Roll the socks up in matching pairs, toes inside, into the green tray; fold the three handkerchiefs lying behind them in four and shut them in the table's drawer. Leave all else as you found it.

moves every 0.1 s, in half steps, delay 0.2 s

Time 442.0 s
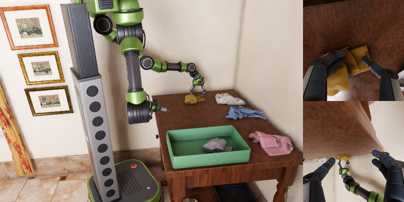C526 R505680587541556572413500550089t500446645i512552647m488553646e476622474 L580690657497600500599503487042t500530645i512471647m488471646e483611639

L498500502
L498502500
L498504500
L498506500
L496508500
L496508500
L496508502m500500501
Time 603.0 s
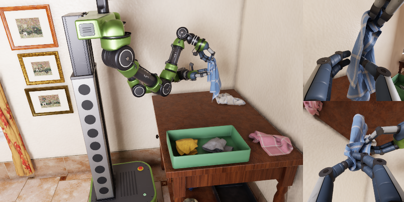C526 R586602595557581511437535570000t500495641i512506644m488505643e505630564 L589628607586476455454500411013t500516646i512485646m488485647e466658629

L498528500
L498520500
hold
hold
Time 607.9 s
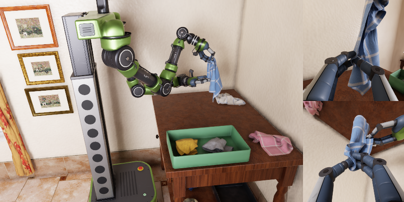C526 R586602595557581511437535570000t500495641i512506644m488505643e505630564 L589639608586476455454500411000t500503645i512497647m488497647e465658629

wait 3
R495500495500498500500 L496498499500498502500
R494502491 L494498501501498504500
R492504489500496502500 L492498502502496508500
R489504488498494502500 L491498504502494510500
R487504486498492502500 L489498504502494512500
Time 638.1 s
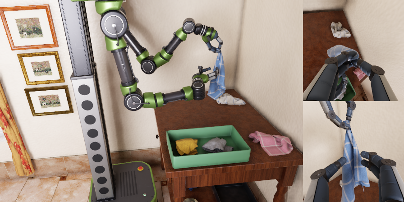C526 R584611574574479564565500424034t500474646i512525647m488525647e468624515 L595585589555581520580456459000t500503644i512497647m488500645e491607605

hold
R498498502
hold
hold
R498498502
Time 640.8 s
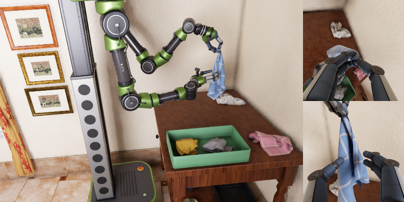C526 R588618580588479542543500410046t500468646i512531647m488531647e463624516 L595585589555581520580456459000t500503644i512497647m488500645e491607605

R538504506
R538502504
R535502503
R533502499
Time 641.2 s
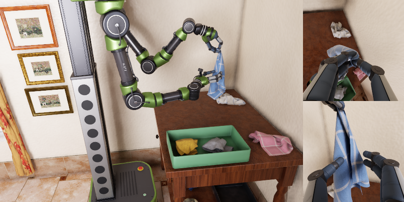C526 R593620581589479541542500409046t500468646i512531647m488531647e468624517 L595585589555581520580456459000t500503644i512497647m488500645e491607605

R526500497
R519500492
R514498489
R510498490
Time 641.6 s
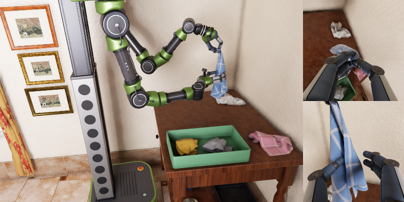C526 R599620581589479541542500409046t500468646i512531647m488531647e474623519 L595585589555581520580456459000t500503644i512497647m488500645e491607605

R505498493
hold
hold
hold
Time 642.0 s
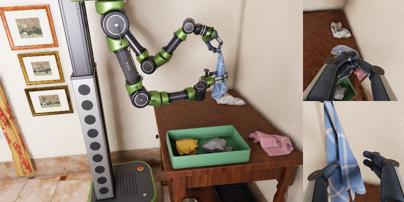C526 R601620580589479541542500409046t500468646i512531647m488531647e476622519 L595585589555581520580456459000t500503644i512497647m488500645e491607605

hold
hold
hold
R496498499
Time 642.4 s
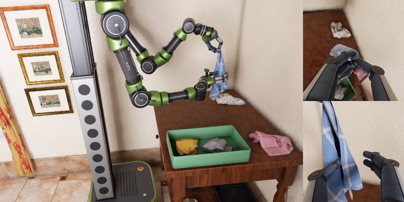C526 R601620579589479541542500409046t500468646i512531647m488531647e476622519 L595585589555581520580456459000t500503644i512497647m488500645e491607605

hold
hold
hold
hold
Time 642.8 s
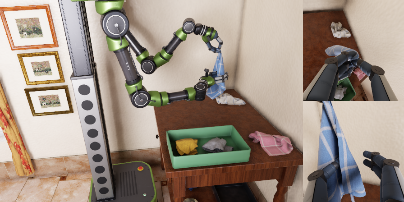C526 R601620579589479541542500409046t500468646i512531647m488531647e475622519 L595585589555581520580456459000t500503644i512497647m488500645e491607605

hold
hold
hold
hold
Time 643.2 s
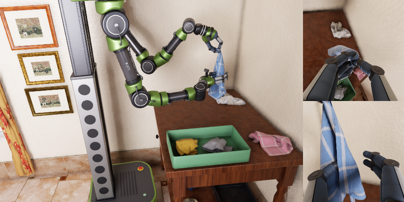C526 R601620579589479541542500409046t500468646i512531647m488531647e475623519 L595585589555581520580456459000t500503644i512497647m488500645e491607605

hold
hold
hold
hold
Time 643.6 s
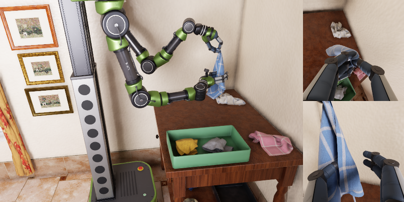C526 R601620579589479541542500409046t500468646i512531647m488531647e475623519 L595585589555581520580456459000t500503644i512497647m488500645e491607605

hold
hold
hold
hold
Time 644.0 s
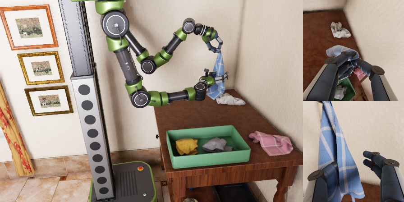C526 R601620579589479541542500409046t500468646i512531647m488531647e475623519 L595585589555581520580456459000t500503644i512497647m488500645e491607605

hold
hold
R496502501500504498500t500501500i500499500m500499500
R494506499500508498500t500507499i500495499m500495499
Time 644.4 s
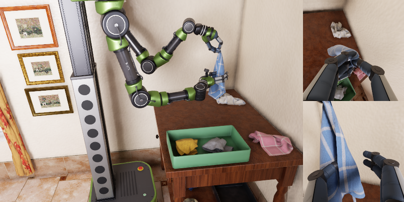C526 R601620579589479541542500409046t500468646i512531647m488531647e475623519 L595585589555581520580456459000t500503644i512497647m488500645e491607605

R492510500500510498500t500504500i500496500m500496500
R492510500500512498500t500508498i500494499m500494499
R492508502502514498500t500516495i500487497m500486497
R492508502502514498500t500504500i500495500m500495500
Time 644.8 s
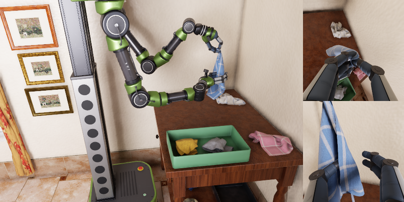C526 R601621579590479539539500408039t500472645i512528646m488528646e474623519 L595585589555581520580456459000t500503644i512497647m488500645e491607605

R492510502502514498500t500499501i500500501m500500501
R492510502502514498500t500504500i500496500m500496500
R490510502500514498500t500500501i500500501m500499500
R492510502500514498500t500508498i500493498m500493498
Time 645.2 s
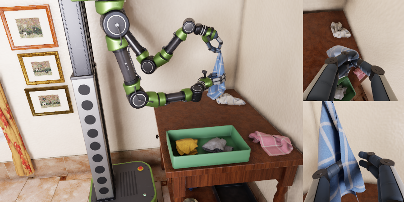C526 R600623579592477532533500406024t500480644i512521646m488521646e472623519 L595585589555581520580456459000t500503644i512497647m488500645e491607605

R492510502500514498500t500499502i500499501m500499501
R493510504502514498500t500504499i500496499m500497499
R495510503502514498500t500512495i500490497m500490497
R495510503500512500500t500500501i500499500m500500501
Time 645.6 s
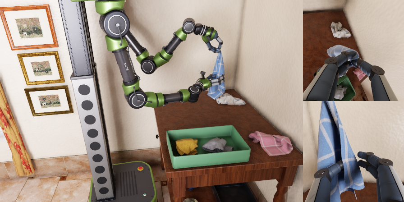C526 R599624579594476525526500403016t500484644i512517645m488517645e471623519 L595585589555581520580456459000t500503644i512497647m488500645e491607605

R494514501500508500500t500509497i500493498m500493498
R495516497t500516493i500487495m500487495
R497520495t500518491i500485494m500485494
R497520495t500508497i500492498m500492498
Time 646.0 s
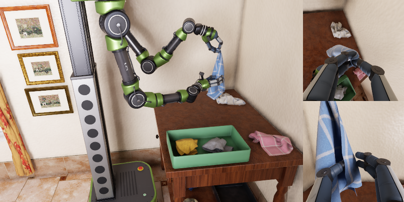C526 R598626579595476519519500402007t500489643i512513645m488513645e470624519 L595585589555581520580456459000t500503644i512497647m488500645e491607605

R497522495t500502500i500497500m500497500
R497524495t500499502i500500501m500499501
R497524495t500498502i500501501m500500501
R497526495t500497502i500502501m500501501
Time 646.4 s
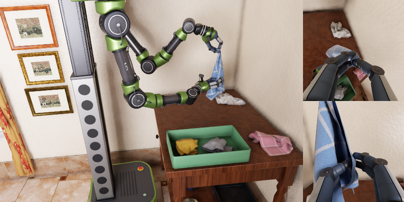C526 R598630578595476518518500402000t500496641i512507643m488507644e470623519 L595585589555581520580456459000t500503644i512497647m488500645e491607605

R497524495m500501501
R497522495t500497501i500502501
R497522496t500497502m500502501
R497522496i500502501
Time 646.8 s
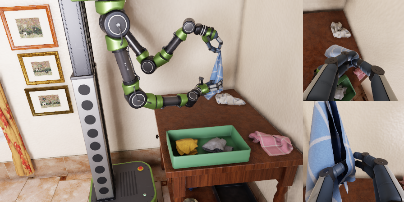C526 R598634577595476518518500402000t500493643i512508645m488508645e470623520 L595585589555581520580456459000t500503644i512497647m488500645e491607605

R495522497t500498501
R495520497i500501501
hold
R498508500
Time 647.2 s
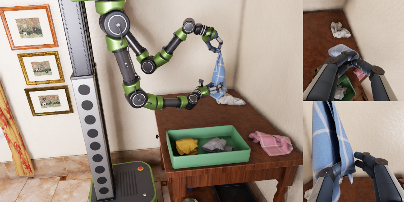C526 R598637577595476518518500402003t500490645i512510646m488510646e471623520 L595585589555581520580456459000t500503644i512497647m488500645e491607605

R498502500
hold
hold
hold
